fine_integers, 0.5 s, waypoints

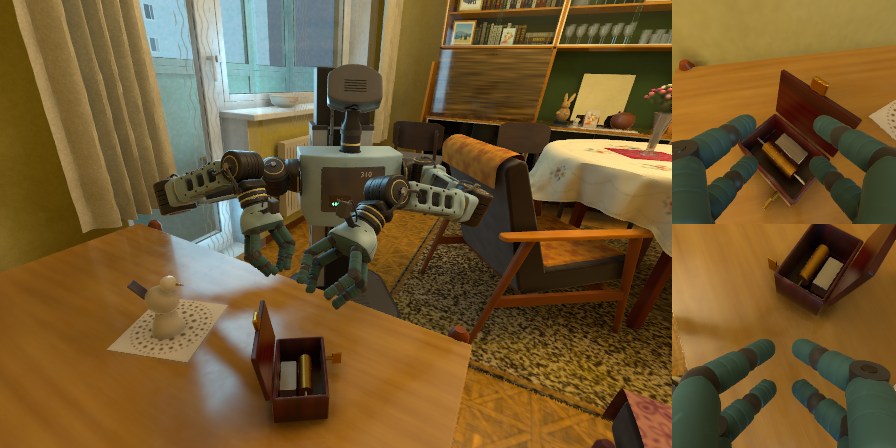R 446 -238 691, 48 27 -84, 49 -87 0, 12, tips 19 -14 131, 19 14 131, -19 14 131, -19 -14 131. L 591 -164 735, 53 -64 -56, -77 -64 0, 42, tips 18 30 131, 19 -29 131, -19 -29 131, -19 29 131. Camera 1021 -229 1053, -89 18 -42, 18 98 4
44648,-23840,69140,-27842,-7324,-8278,1174,1858,-1415,13132,1857,1379,13124,-1857,1407,13121,-1857,-1411,13132,59114,-16377,73457,22359,-10404,11933,4230,1831,2984,13122,1857,-2867,13132,-1857,-2917,13099,-1857,2918,13101

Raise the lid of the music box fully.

44653,-23861,69130,-27853,-7321,-8280,1201,1858,-1433,13138,1857,1453,13159,-1857,1360,13111,-1857,-1377,13120,58641,-15361,73998,22375,-10413,11921,4205,1832,2978,13129,1857,-2879,13126,-1857,-2929,13093,-1857,2929,13094
